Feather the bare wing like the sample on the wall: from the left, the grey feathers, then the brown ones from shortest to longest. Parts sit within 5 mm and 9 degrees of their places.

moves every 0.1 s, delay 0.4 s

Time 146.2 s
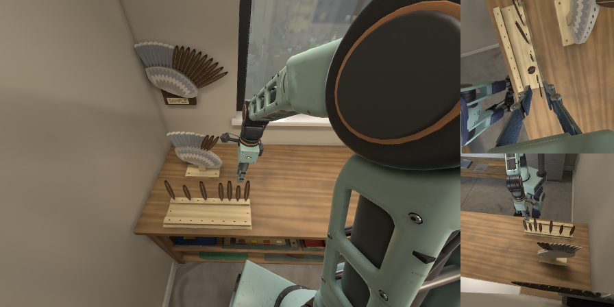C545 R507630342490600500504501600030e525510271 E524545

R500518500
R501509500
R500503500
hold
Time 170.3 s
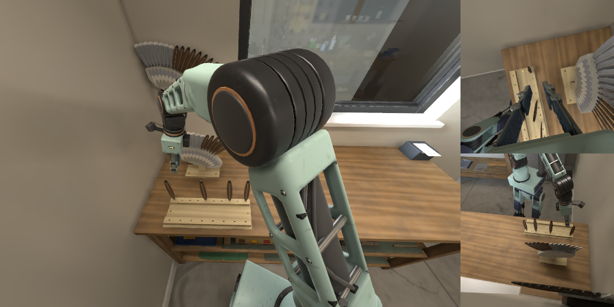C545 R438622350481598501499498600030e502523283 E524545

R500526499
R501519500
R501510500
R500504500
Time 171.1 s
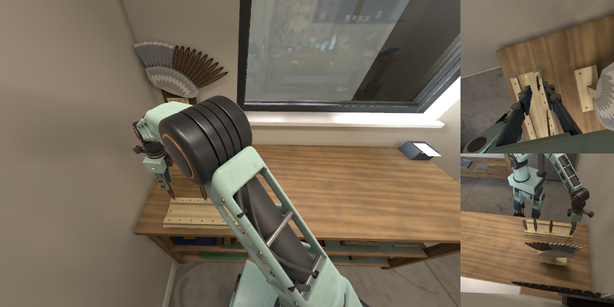C545 R427643345491600499504501600030e488535288 E524545

hold
hold
hold
hold
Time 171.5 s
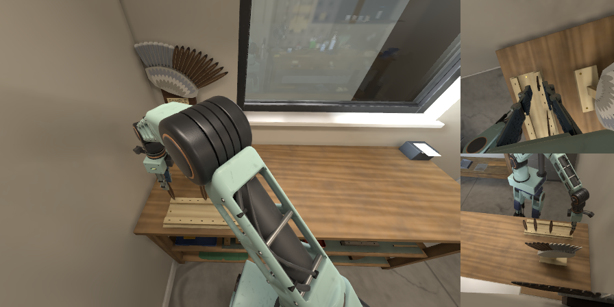C545 R427643345491600500504501600025e488535288 E524545

R500498500
R500491500
R500482502
R501472509
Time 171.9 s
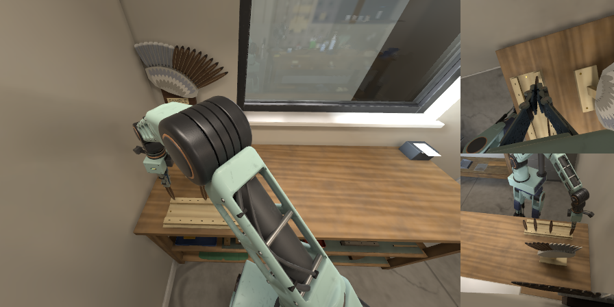C545 R427643345491600500504501600002e488535288 E524545

R502467519e502500502
R505465529500499501500
R511469533500498503500
R527480530502497507500
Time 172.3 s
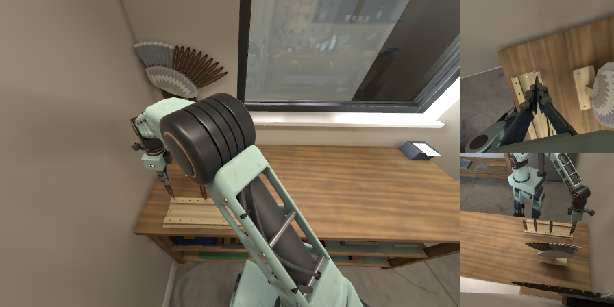C545 R427638345491600500504501600002e489534287 E524545

R541491524503496510500
R548497518503495513500
R549500516503494513500
R549502515503494513500
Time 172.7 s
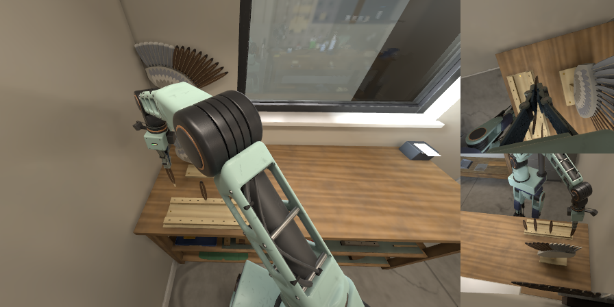C545 R431624358488599500502500600002e492534290 E524545

R549501514503494513500
R550501514503494513500
R550502514503494513500e539498508
R550502514503494513500e538503510
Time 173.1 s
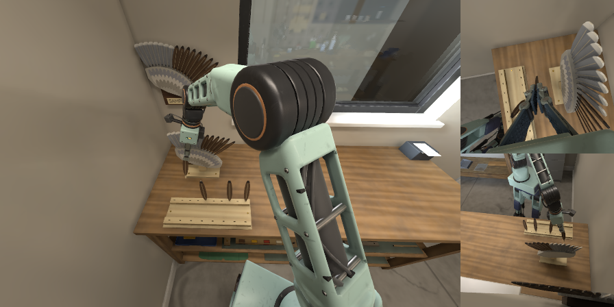C545 R452623365469595503495495600002e510525291 E524545

R549502514503494513500e539507512
R549502514503494513500e539511514
R550502515503493513500
R549502514503494513500
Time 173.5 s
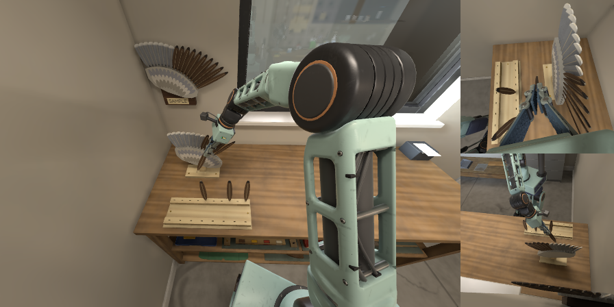C545 R473624371450587505488488599002e528522293 E524545

R549502514503494513500
R548502515504494514500
R544501517503495513500
R528500523502496510500
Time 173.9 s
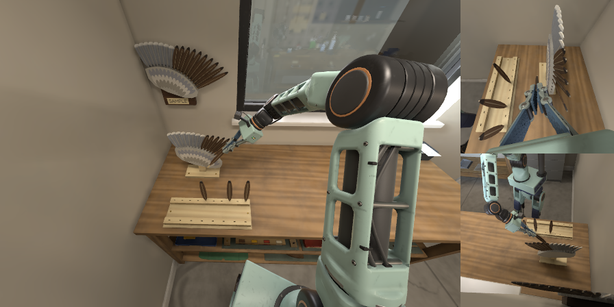C545 R495624378434575503482480596002e546526299 E524545

R509499527502497507500
R494501522
R489503511
R492502503
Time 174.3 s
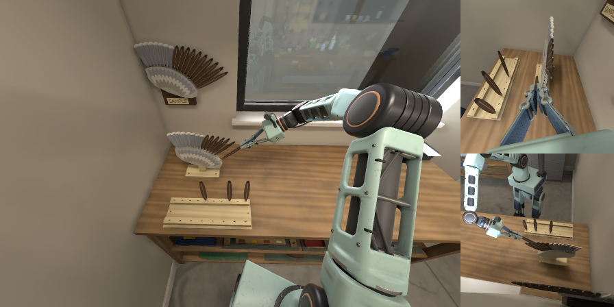C545 R515624384420561501479472594002e562538306 E524545

R497501501500500500500
hold
hold
R498501500
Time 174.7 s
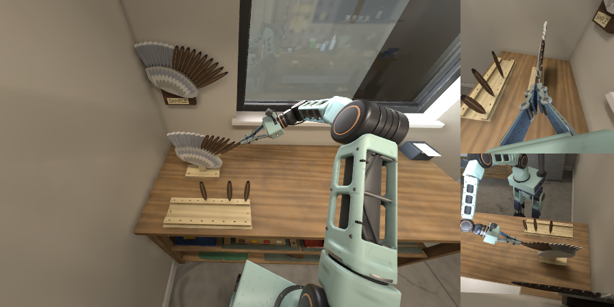C545 R513625392418557500478469593002e565548312 E524545

R497502500
R496503500
R496503500
R496504500
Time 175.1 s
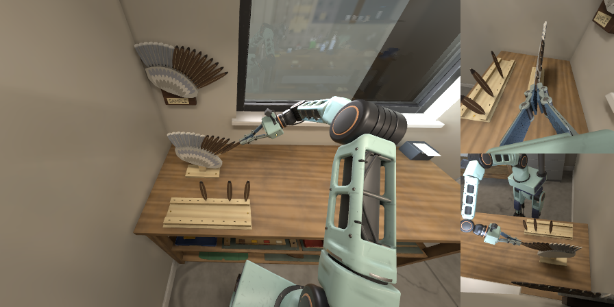C545 R513625392418557499478469593002e564549313 E524545

R496504500
R497502500
hold
hold
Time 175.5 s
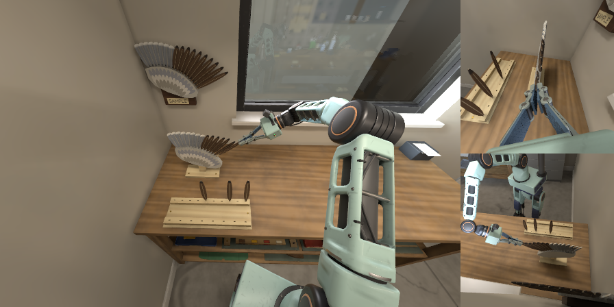C545 R511626392418557499478469593002e564549313 E524545

R500500500
R499501500
R493506500
R488510500
R489509501
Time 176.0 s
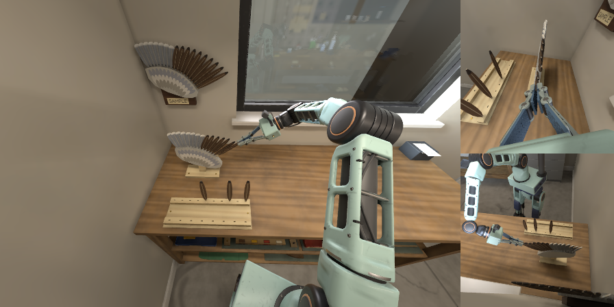C545 R510627392418557499478469593002e563549313 E524545

R494504501501501500524
R498502500
R499502499500500500500
hold
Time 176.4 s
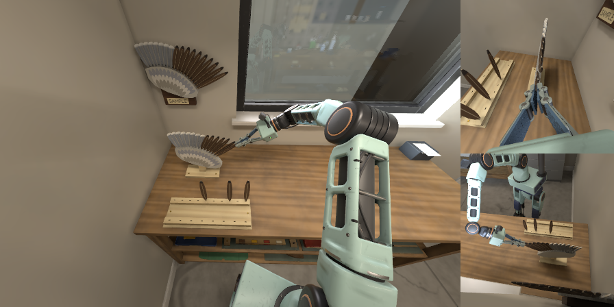C545 R507630392418557499478470593002e563550314 E524545

R501499500
hold
hold
hold
